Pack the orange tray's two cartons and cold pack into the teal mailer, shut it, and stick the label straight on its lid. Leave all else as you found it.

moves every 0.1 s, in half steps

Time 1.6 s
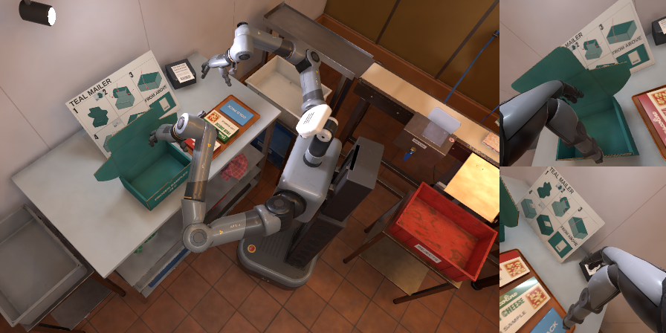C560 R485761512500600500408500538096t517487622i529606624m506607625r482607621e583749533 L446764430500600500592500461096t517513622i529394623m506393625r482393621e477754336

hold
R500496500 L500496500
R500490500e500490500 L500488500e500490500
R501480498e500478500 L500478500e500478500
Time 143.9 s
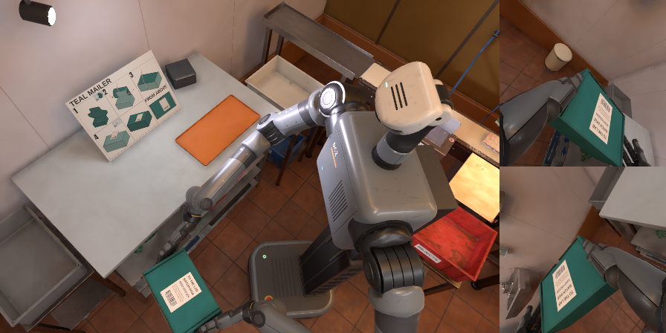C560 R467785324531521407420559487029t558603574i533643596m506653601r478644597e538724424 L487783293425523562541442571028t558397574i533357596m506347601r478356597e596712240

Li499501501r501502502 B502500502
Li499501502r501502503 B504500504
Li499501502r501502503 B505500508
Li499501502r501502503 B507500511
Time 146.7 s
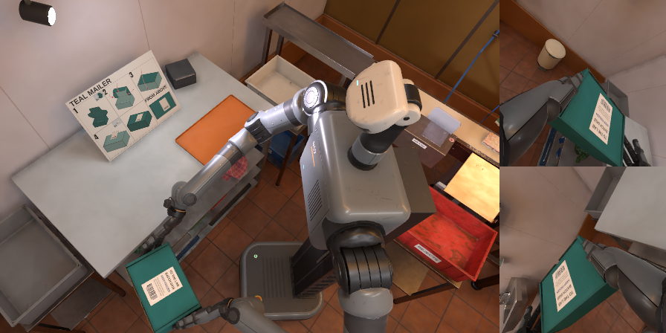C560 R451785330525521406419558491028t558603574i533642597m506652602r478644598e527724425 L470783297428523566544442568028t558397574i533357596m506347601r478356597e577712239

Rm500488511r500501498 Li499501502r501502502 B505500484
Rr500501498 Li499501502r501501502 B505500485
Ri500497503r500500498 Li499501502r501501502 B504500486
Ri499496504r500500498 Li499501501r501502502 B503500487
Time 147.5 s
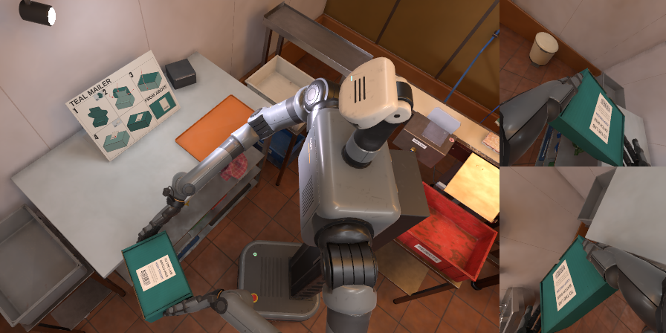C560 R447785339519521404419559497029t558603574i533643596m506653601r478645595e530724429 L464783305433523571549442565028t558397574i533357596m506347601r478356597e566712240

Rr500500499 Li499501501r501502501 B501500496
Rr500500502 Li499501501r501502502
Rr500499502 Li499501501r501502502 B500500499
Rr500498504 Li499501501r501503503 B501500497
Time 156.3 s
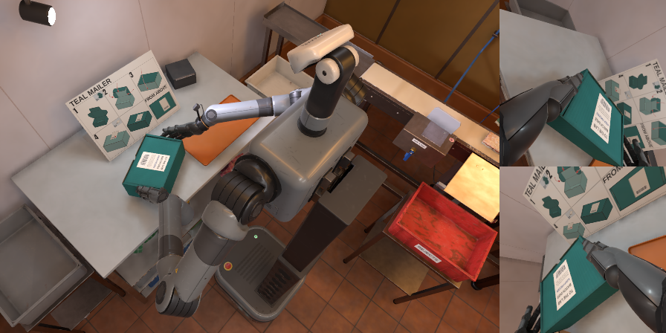C560 R445785439453521414436559549028t558603574i533642596m506653601r478645596e566724455 L436783402494523597579442519028t558397574i533358597m506348601r478356597e472712286

Ri499497504m499486513 Lm499515514
Ri499496505 Lm499515514r500503503
Rm499487512 Lm499514514
Ri499497504m499487512r500500499 Lr500502503
Rm499487512 Lm499513513
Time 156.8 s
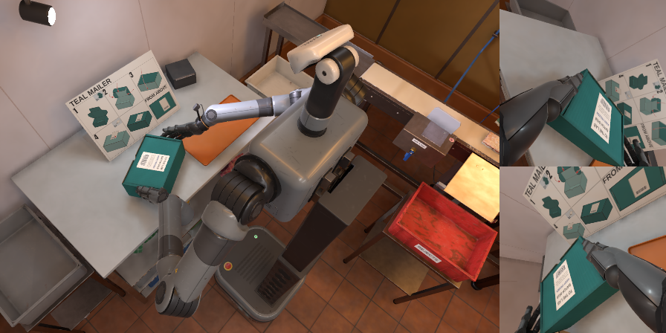C560 R445785439453521414436559550028t558603574i533642597m506652602r478644597e566724455 L436783402494523597579442519028t558397574i533357597m506347602r478356597e472712286

Rm499487512r500499500 Lm499514513
Rm499487512r500500501 Li500500501m499514513
Ri499497503m499487512 Lm499514513
Rm499487512 Lm499513513
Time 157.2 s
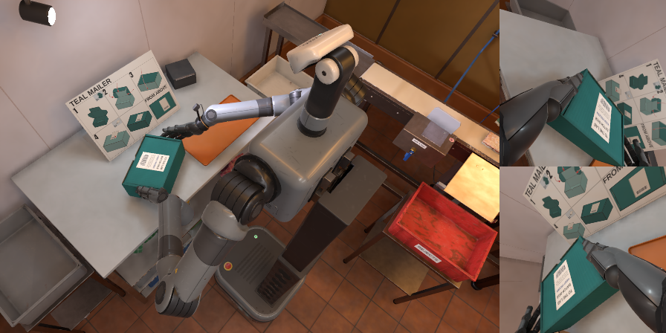C560 R445785438453521414436558550028t558603574i533643597m506653602r478645597e566724455 L436783402494523597579442519028t558397574i533357596m506347602r478356597e472712286

Rm499488512r500499500 Li499502502m499513513
R497494477m499488512r500499501 L505492515i499503503m499514513
R497496477m499488512r500499500 L503496514i499502502m499514513r500502502
R497500477496494502500m499487512 L502498513507510500500i500500499m499513512
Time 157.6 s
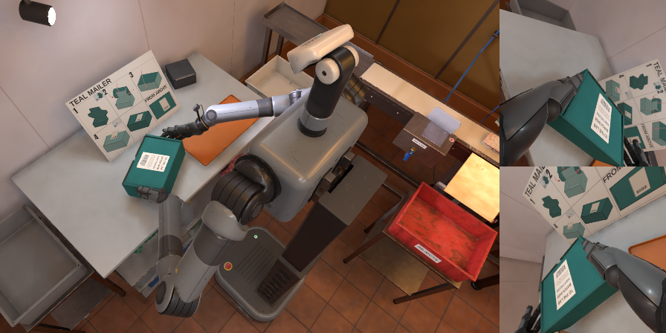C560 R445786438453521414436558549029t558603574i533643596m506653601r478645597e565725455 L436784401494523597579442519027t558397574i533358597m506348602r478356598e472712286

R499502476496496502500i499497504m499487513 L502500513507512500500m499513511
R500502474495498504500m499487513r500499501 L500502512509512501500
R500502474495500504500m499487512r500499502 L500502512509514501500i500501501m499513512e489498507
R500502474496500502500m499487512 L499500509507516500500m499514513e479492508
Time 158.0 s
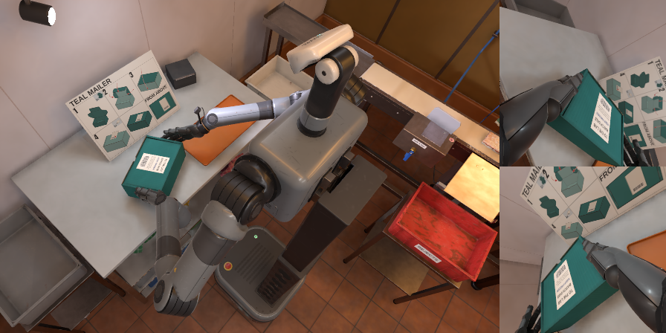C560 R445788437450521416437558552029t558603574i533643596m506653601r478644597e566726453 L435786401498522597580442515028t558397574i533357596m506347601r478356597e470712287

R499502471496502502500i499498503m499487512 L496498510506516501500m499513513e480492506
R498500468496504502500m499487512r500500501 L495498509507516500500i500501502m499514513e484492507
R501498468495504504500i500498502m499488512 L495496509507518500500m499514513e484490507
R501496468495504504500m499488512r500500499 L495496509507520500500i500501501m499514513e484492507
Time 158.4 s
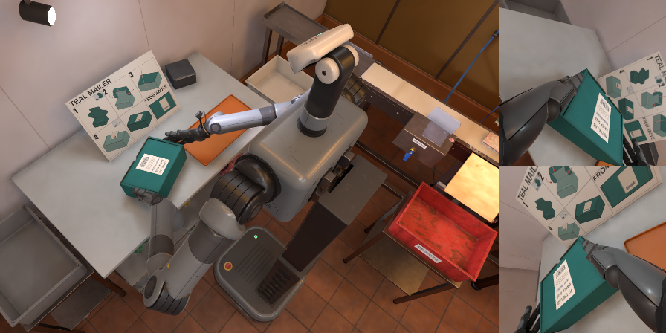C560 R446789435444521420441558556028t558603574i533643597m506653601r478645597e569728450 L433787400505522597581442509028t558397574i533357597m506347601r478356597e466708288

R499496467495506504500m499488512r500498502 L495496509507520500500m499514513e484494507
R498492466495506504500m499488511r500499500e511516471 L495494509507520500500m499514513
R499492464496506502500m499488511r500500499e510516469 L492492509506520499500m499514513
R497492463495506504500m499488511r500501499 L494492510506522499500m499513513
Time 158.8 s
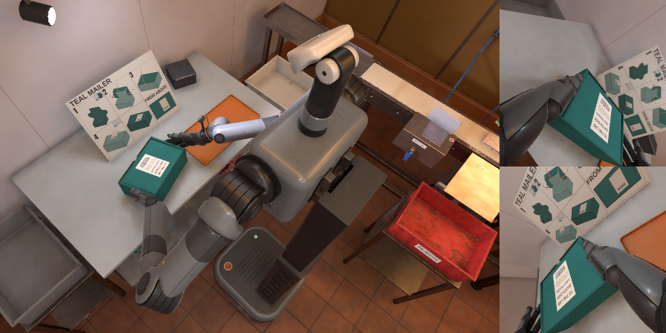C560 R446790433437522426447558562027t558603574i533642598m506652603r478643597e573732442 L430788398514522596581442502028t558397574i533358596m506347601r478356597e461705289

R496492465493508503500m499489510 L494492510507522500500i500501501m499513513
R496492465493508503500i500499500m499489510 L495492511507520500500i500501502m499513513
R496492465495506504500i500499500m499490510 L495492511507520500500m499514513
R495492466497506505500i500499499m499490510 L495492511506522499500m499514513
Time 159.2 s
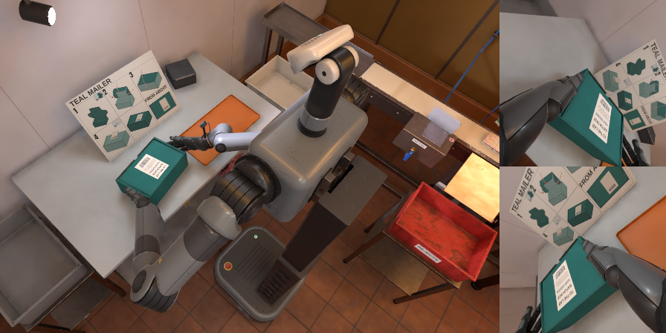C560 R447790430429521432454558567027t558603574i533642598m506652602r478645596e576737428 L427788397523522595581442494028t558397574i533357597m506347601r478356597e460704289

R494494468495506504500i500499499m499490510 L497492512507522497500i500501501m499514513
R493494470495506504500i500500498m499490510 L497494512507520497500i499500500m499514513e510518506
R492496471497504505500i500501497m499490510 L500496512507520497500m499514513
R492496471497504505500i500501496m499489510 L500496512506518499500m499514513
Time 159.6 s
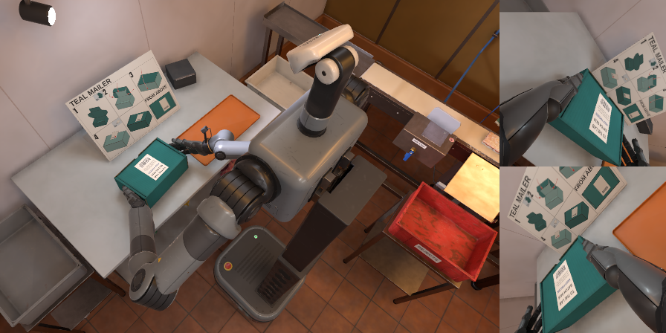C560 R447790427424521439460558571029t558603574i533643597m506653601r478645596e576738416 L424788396533522592580442485028t558397574i533357596m506347601r478356597e459704290

R492496474496504502500m499489510 L502496513506516499500m499514513
R491498476496502502500i500502495m499488511r500499501e494500487 L504498512507516497500m499513513
R493500477495502504500i500499499m499488512e497500498 L505498510505514496500m499513513
R492502479495500504500m499488512r500498502e496500500 L507500511504514498500m499513513
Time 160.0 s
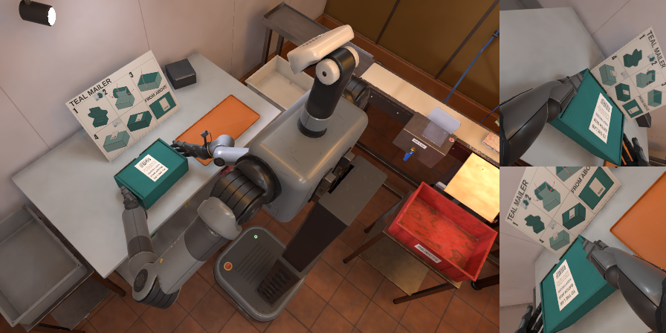C560 R447791425420521444464558573030t558603574i534645592m506654600r478646595e575738408 L422789396539522590579442480028t558397574i533357596m506347602r478356597e460706291

R494504480495500504500i500497505m499488513r500498503e495500504 L506502513506512499500m499513513r500501501
R493506481i500499503m499487513r500497503e495500511 L508504514507510497500m499512512
R493508484493498503500i500499503m499487513e497502517 L509500512505510496500m499513513
R495506485m499487513r500497503e501504524 L509498512i500501500m499514513
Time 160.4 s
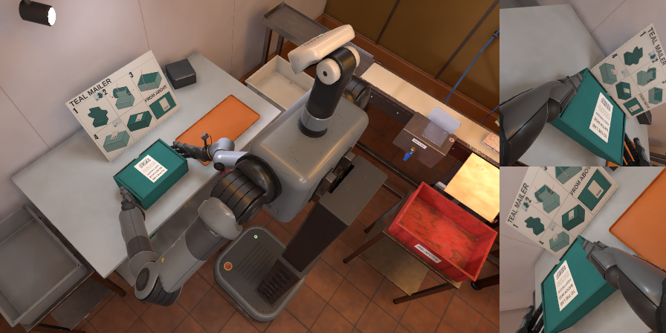C560 R446791424418522447466556576029t558603574i533643595m506653601r478645596e574737405 L421791396541522588578442478029t558397574i533357596m506347601r478356597e460708293

R497506489i500499502m499487513r500497503e504504531 L506498509m499514513
R503504495i500499502m499487513r500497504e510504534 L502498504i500501501m499514512
R509504501m499488512e515504537 L500498500m499512511r500499500
R511504505m499489511e516502538 L499498497m499511510r500499499
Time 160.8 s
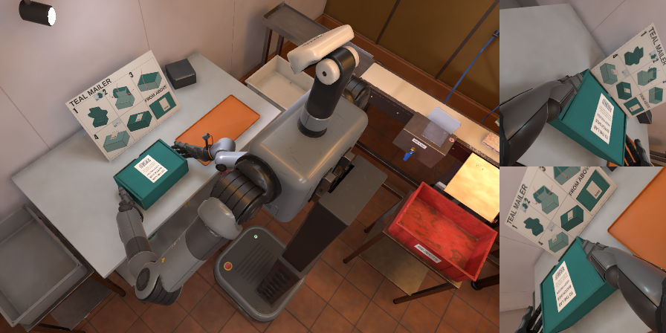C560 R448792425418521447466557575027t558603574i533642597m506650605r478642599e576738408 L420791395542522588578442477026t558397574i533357596m506350605r478356598e461709293

R513502510i500500499m499490509r500501499e515502537 L501496498m499510509
R514502511m499494506r500502498e515502533 Lm499508507
R516500512i500501499m499497503e516500531 Lm499506506
R515500514m499499500e515500528 Lm499505504
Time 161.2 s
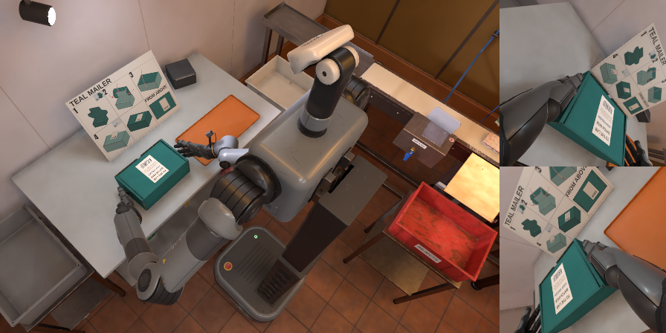C560 R451792428419520445465558573024t558603574i533642596m506644611r478644598e579738413 L420791394544520588577441475024t558397574i533358597m506355609r478356597e461709293

R512500515m499501499r500500499e512500522 Lm499504504
Rm500506494e506500513 Lm499503502
Rm500508492 Lm499501501
R500500500m500507493 Lm499499499
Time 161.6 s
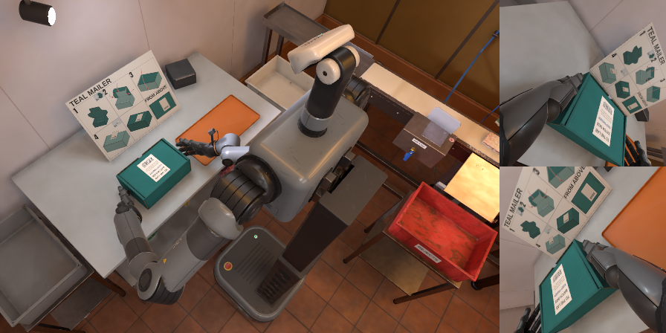C560 R452792429419519445464559573026t558603574i533643596m506649606r478644597e581738416 L420791394544520587577441475023t558397574i533358597m506356611r478356597e462709293

Rm500504495 Lm499498498
Lm499497497
Lm499493493
Lm500493493
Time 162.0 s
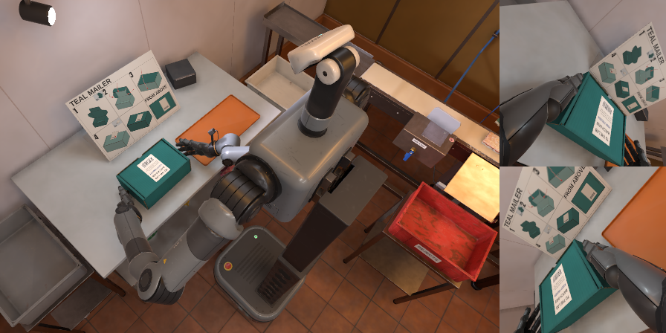C560 R452792429419519445464559573028t558603574i533643596m506652602r478644597e581738416 L420790395545520587577441474025t558397574i533358597m506352607r478356597e462710293

hold
L500500500
Lm500499499
hold
hold
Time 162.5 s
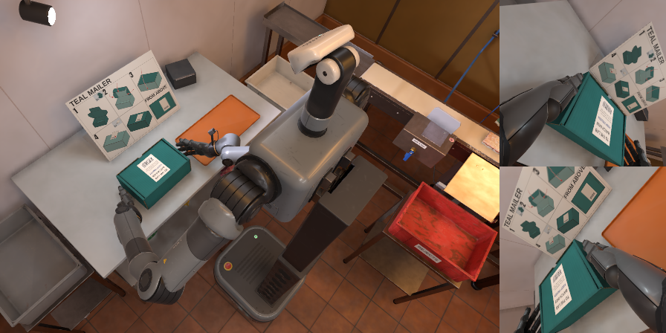C560 R452792429419519445464559573028t558603574i533643596m506653601r478644597e581738416 L420791395545520587577441474028t558397574i533358597m506347601r478356597e462710293

R502488501
R503472502
R504450505 L502500501
R506428506 L502500504
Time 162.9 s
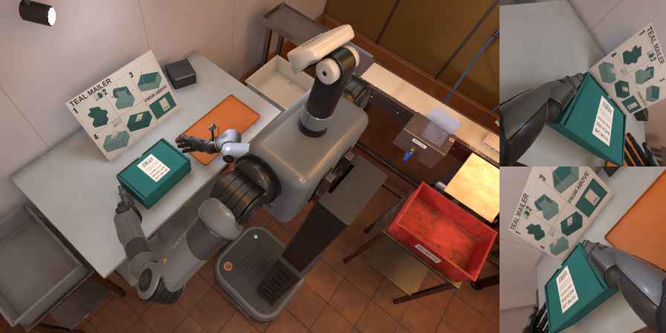C560 R453784430419519445464559573028t558603574i533643596m506653601r478644597e583738415 L420791395545520587577441474028t558397574i533358597m506347601r478356597e462710293

R506416506502498501500 L504498505
R504420505504494500500e524498526
R496444502514478499500e512494573 L503500502
R489474498527462498500e496484613 L502502504
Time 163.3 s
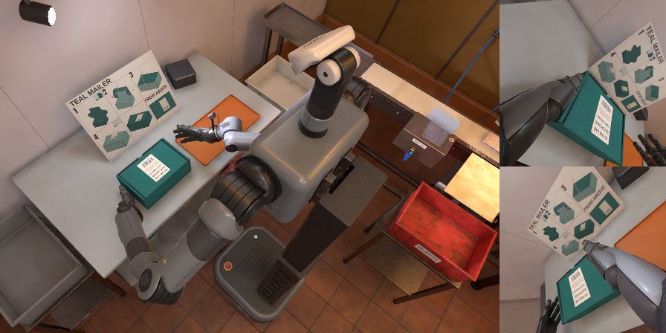C560 R453770430425524438457553573028t558603574i533643596m506653601r478644597e588737421 L421790395545519587577441474028t558397574i533358597m506347601r478356597e461710293

R483496497537452497500 L501502506
R482506496540446496500 L501500506
R482508496540444496500 L502500504
R483508494542444497500
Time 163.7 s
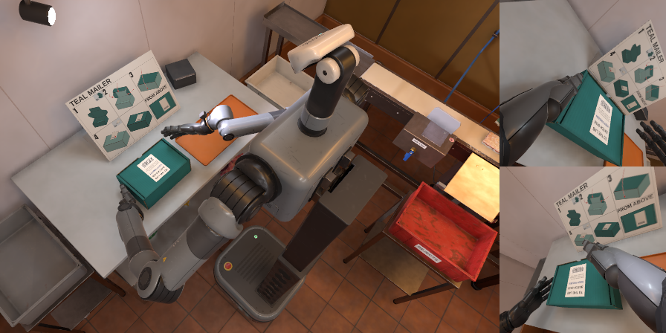C560 R450772428454546424430534563028t558603574i533643596m506653601r478644597e580729450 L422791396545520587577441474028t558397574i533358597m506347601r478356597e461710294

R482508491543444496500
R482508491544444494500
R482508491543444496500
R481508488543444496500
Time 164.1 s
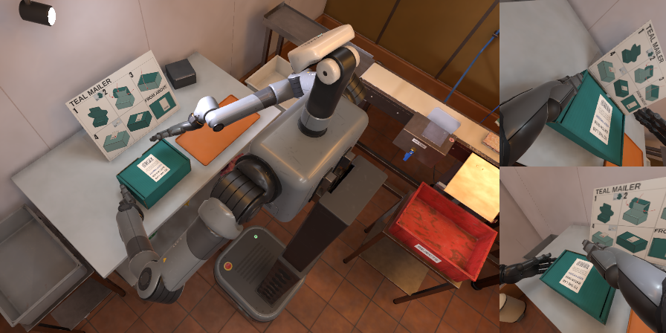C560 R448775426488571431409520536028t558603574i533643596m506653601r478644597e564714467 L422791396545520587577441474028t558397574i533358597m506347601r478356597e461710294

R481508488544444497500
R483508485544444497500
R483508482543444496500
R483510482543446496500
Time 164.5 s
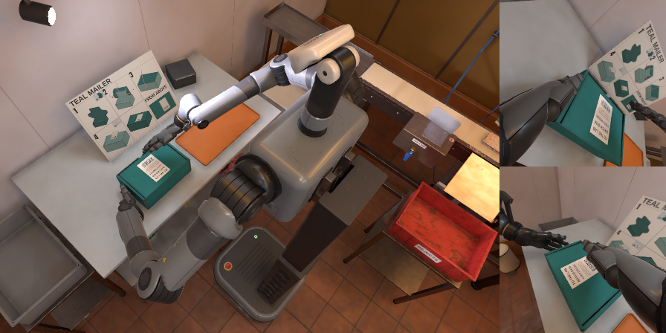C560 R445777424514589457401516501028t558603574i533643596m506653601r478644597e546701470 L422791396545520587577441474028t558397574i533358597m506347601r478356597e461710294

R484510483543446496500
R485510482544444497500
R486510480543444498500
R488512481540448496500
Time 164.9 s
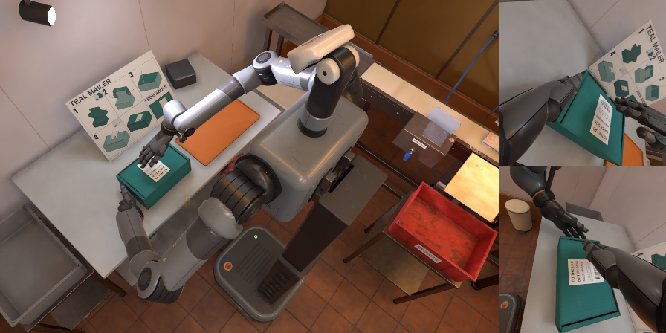C560 R442780422527596497409524466028t558603574i533643596m506653601r478644597e531695463 L422791396545520587577441474028t558397574i533358597m506347601r478356597e461710294

R493506489525466497500
hold
hold
hold
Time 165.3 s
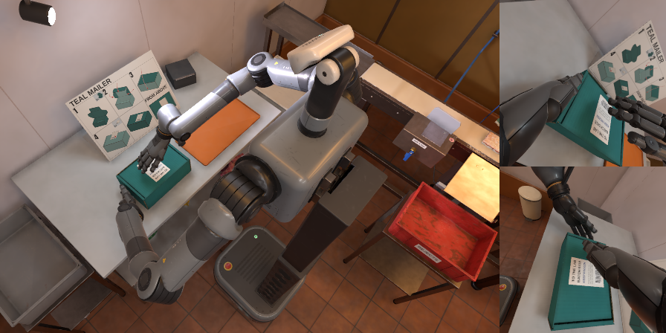C560 R442781421527596507413528459028t558603574i533643596m506653601r478644597e526693460 L422791396545520587577441474028t558397574i533358597m506347601r478356597e461710294

hold
hold
R499500497502500501500t509494503i499496505m500499502
Rt522472517i499490511m500489510r501496505
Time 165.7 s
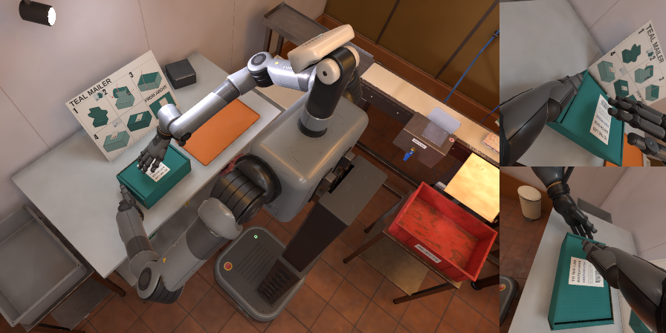C560 R442781421527596507413528459030t562600575i533641599m506652602r478644597e526693460 L422791396545520587577441474028t558397574i533358597m506347601r478356597e461710294

Rt517442536i497475521m500476517r502485514
Rt486418545i497473520m500461519r502477518
Rt441409532i497474515m500473512r503472517
Rm500484506r502484509
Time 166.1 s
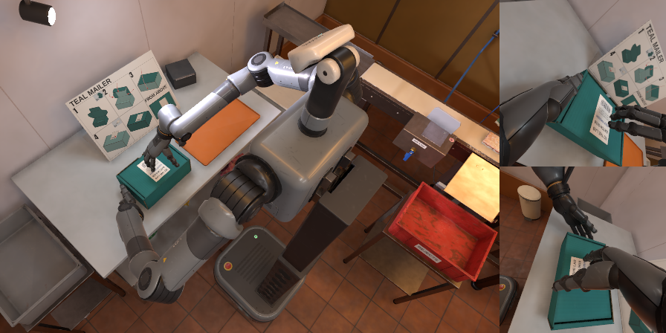C560 R442781421527596507413528459089t542508625i530610621m506615623r481617617e526693460 L422791396545520587577441474028t558397574i533358597m506347601r478356597e461710294

R500500500i499493503m500490502r501487505
Ri500498501r501492503
Rt495496499
hold
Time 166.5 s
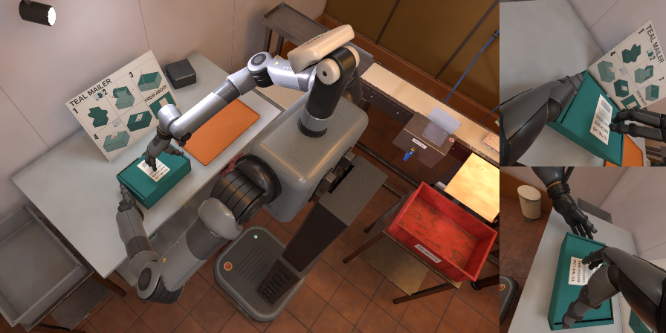C560 R442781421527596507413528459096t518488622i529606623m506607624r482607621e526693460 L422791396545520587577441474028t558397574i533358597m506347601r478356597e461710294

hold
hold
R496502502t500503501i499493502m500497500r500498500
R491506506t500509502i499487502m500491501r501492500
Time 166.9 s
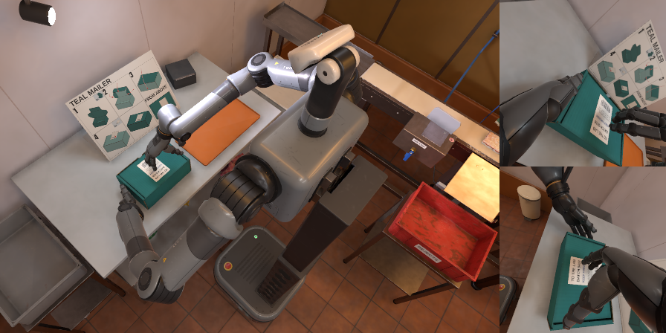C560 R441781421527596507413528460096t517489622i529603624m506605624r482605621e526693460 L422791396545520587577441474028t558397574i533358597m506347601r478356597e461710294

R481512512t500511501i498484501m500487500r501488500
R473514517t500512501i499488500m500488500r501488500
R468516522500498500500t500511500i499490500m500489500r501488500
R466518524t500511500i499489500m500488500r501488500
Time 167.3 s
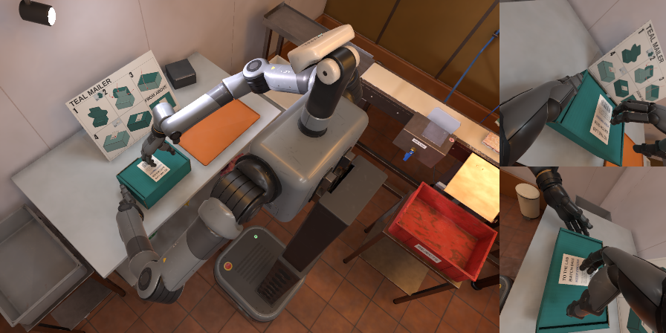C560 R435785425527596507413528459068t517504624i527586625m506590625r484590621e522695454 L422791396545520587577441474028t558397574i533358597m506347601r478356597e461710294

R466520524t500511500i499489500m500488500r501488500
R469518523500500500500t500511500i499489500m500488500r501488500
R481510512t500510500i499488500m500488500r501488500
Rt500509500i499494500m500488500r501488500
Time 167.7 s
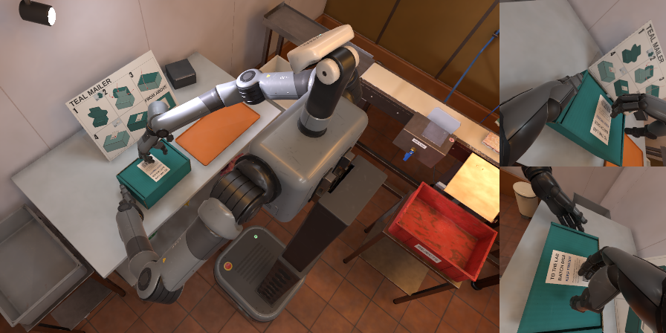C560 R430788429528596507414528458040t517516624i526571625m506575625r485575621e517696443 L421791396545520587577441474028t558397574i533358597m506347601r478356597e461710294

Rt500509500i500495500m500495500r500495500
Rt500501500m500499500r500496500
Rt500508498i499493498m500497499
Rt500502500i500499500m500497500
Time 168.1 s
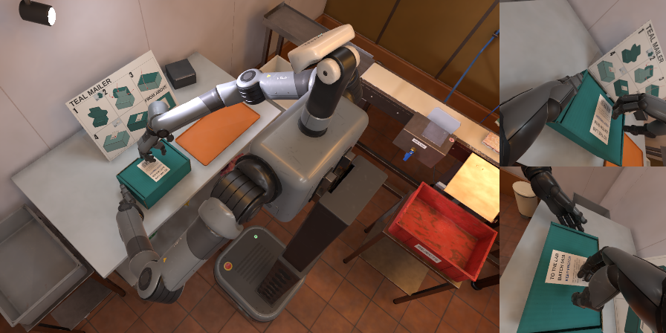C560 R430788429527596507413528458028t517524623i525566624m506569624r485569621e517696443 L422791396545520587577441474028t558397574i533358597m506347601r478356597e461710294

R500500500t500506499i500498499m500498499
Rt501513497i500495499m500497499
R500498500t500501500i500502500m500500501 L502498501
Rt500497501m500501501e500498512 Le496500495
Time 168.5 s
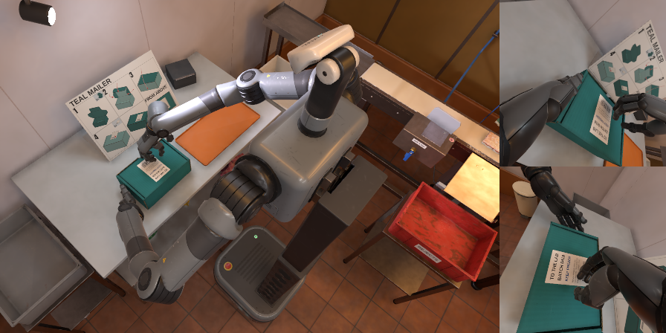C560 R430788429527596507413528458019t517530622i525565624m506568624r485569621e517696443 L422790396545520587577441474028t558397574i533358597m506347601r478356597e461710294

Rt499493502m500501501e502504520 Le494502491
Re504510524 L500498500e491504488
R500498500e505514526 Le490504487
Re507516528 Le487504487
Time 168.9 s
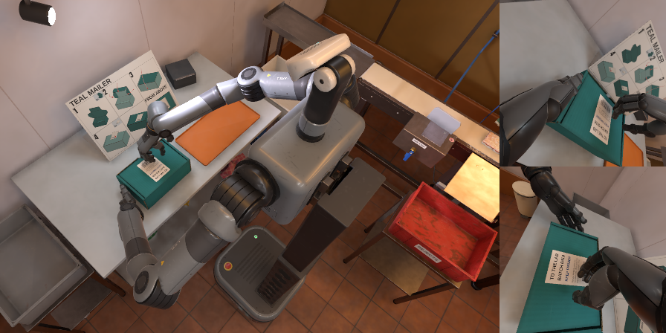C560 R430788429527596507413528459026t517525624i525568624m506568625r485569621e518698448 L422790396545520587577441474028t558397574i533358597m506347601r478356597e459710291

Re505518526 Le485504486
Re506518525 Le485504486
Re505520522 Le487504487
Re505518519 Le487504490
